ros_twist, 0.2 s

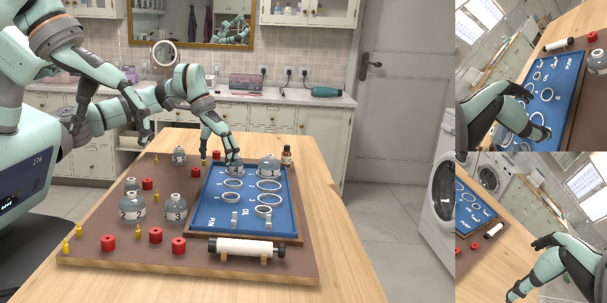R 513 -257 276, 0 0 -100, 100 0 0, 81, tips 13 -10 103, 18 89 104, 3 90 105. L 580 134 106, -1 -2 -100, -91 41 0, 61, tips 13 -2 105, 18 -75 105, 3 -76 105. Base. Camera 751 -708 425, -16 93 -33, 98 18 4

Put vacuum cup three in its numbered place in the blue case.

right_twist: {linear: {x: 0.000, y: 0.000, z: 0.000}, angular: {x: 0.00, y: 0.00, z: 0.00}}
right_gripper: {position: 0.081}
right_thumb: {thumb_x: 0.000, thumb_y: 0.000, thumb_z: 0.000}
right_index: {index_x: 0.000, index_y: 0.000, index_z: 0.000}
right_middle: {middle_x: 0.000, middle_y: 0.000, middle_z: 0.000}
left_twist: {linear: {x: -0.075, y: -0.233, z: -0.002}, angular: {x: 0.02, y: -0.05, z: -0.68}}
left_gripper: {position: 0.060}
left_thumb: {thumb_x: -0.001, thumb_y: -0.005, thumb_z: 0.000}
left_index: {index_x: 0.000, index_y: 0.000, index_z: 0.000}
left_middle: {middle_x: 0.000, middle_y: 0.000, middle_z: 0.000}
cmd_vel: {linear: {x: 0.000, y: 0.000}, angular: {z: 0.00}}
